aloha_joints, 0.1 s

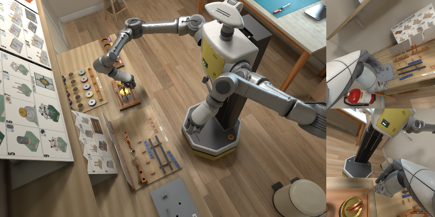R joints 77 48 -58 87 125 -100 -87, 599 -157 1034, 0 0 -100, -84 54 0, 7, tips 16 38 135, 26 61 136, 7 61 136, -11 44 71. L joints 48 115 -9 144 100 -82 75, 426 362 1254, 0 0 -100, -96 -27 0, 35, tips 14 -25 134, 26 -77 136, 7 -77 135, -11 -43 71. Torso joints 726. Base. Camera 657 691 2061, -15 -50 -85, -91 41 -8
[0.831, 2.001, -0.156, 2.518, 1.737, -1.428, 1.309, 0.34, 0.014, -0.025, 0.134, 0.026, -0.077, 0.136, 0.007, -0.077, 0.135, -0.011, -0.043, 0.071, 1.343, 0.843, -1.020, 1.518, 2.183, -1.748, -1.522, 0.07, 0.016, 0.038, 0.135, 0.026, 0.061, 0.136, 0.007, 0.061, 0.136, -0.011, 0.044, 0.071, 0.726, 0.000, 0.000, 0.000]

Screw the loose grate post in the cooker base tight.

[0.830, 1.997, -0.154, 2.518, 1.736, -1.432, 1.310, 0.34, 0.014, -0.025, 0.134, 0.026, -0.076, 0.136, 0.007, -0.077, 0.135, -0.011, -0.043, 0.071, 1.340, 0.848, -1.018, 1.521, 2.183, -1.734, -1.499, 0.00, 0.017, 0.045, 0.132, 0.025, 0.058, 0.135, 0.007, 0.058, 0.134, -0.011, 0.043, 0.071, 0.726, 0.000, 0.000, 0.000]
